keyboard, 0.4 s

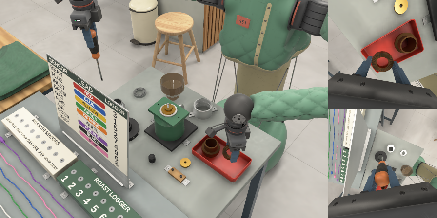R -259 586 867, 0 100 -1, 17 1 99, 29. L 181 905 652, 0 100 0, -5 0 100, 57. Camera 989, -4 72 69, 100 5 0

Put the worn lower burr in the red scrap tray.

R> x5 L> f39 x10
